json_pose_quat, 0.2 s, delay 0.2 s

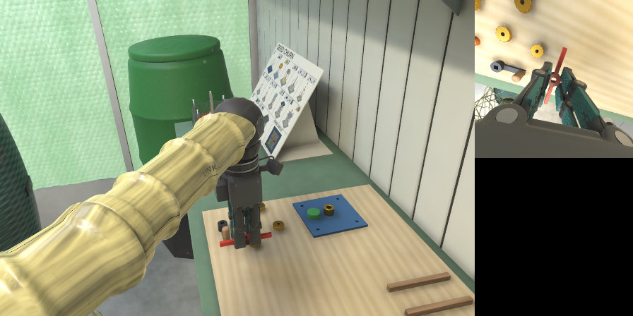R 623 -353 81, 1 0 -100, -11 -99 -1, 17. Base. Camera 445 -900 555, 26 84 -47, 94 -33 -6
{"arm": {"position": [0.623, -0.353, 0.081], "rotation": [0.002, -0.999, 0.053, -0.003], "gripper": 0.017}, "base": [0.000, 0.000, 0.000]}

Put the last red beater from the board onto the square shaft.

{"arm": {"position": [0.636, -0.265, 0.135], "rotation": [0.001, -0.999, 0.053, -0.002], "gripper": 0.000}}
